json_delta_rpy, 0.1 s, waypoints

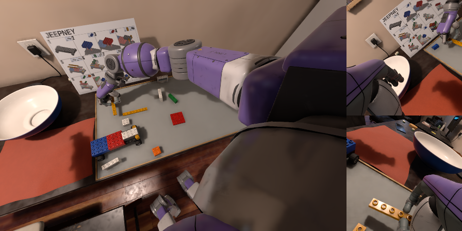R 597 -32 40, -10 4 -99, 39 92 -1, 4, tips 18 33 106, 19 59 108, 6 44 65, -10 42 58. L 515 309 221, 0 0 -100, -87 50 0, 96, tips 15 12 123, 21 -106 124, 4 -106 125, -13 -107 122. Base. Head -41 61. Camera 139 -43 535, 37 -32 -87, -66 -75 0

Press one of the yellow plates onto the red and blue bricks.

{"right": {"position": {"x": -22.6, "y": 19.7, "z": 20.0}, "rotation": {"roll": 0.3, "pitch": 0.8, "yaw": -14.7}, "grip": 0.01, "thumb": {"thumb_x": 0.0, "thumb_y": 1.8, "thumb_z": -1.7}, "index": {"index_x": 0.7, "index_y": -4.8, "index_z": -2.4}, "middle": {"middle_x": 0.0, "middle_y": 0.1, "middle_z": 0.0}, "ring": {"ring_x": 0.0, "ring_y": 0.0, "ring_z": -0.1}}, "left": {"position": {"x": 0.4, "y": 0.3, "z": 0.3}, "rotation": {"roll": 0.3, "pitch": 0.3, "yaw": -0.2}}, "base": {"forward": 0.5, "left": -0.4, "turn_left": 0.0}, "head": {"pan": 0.2, "tilt": -0.2}}
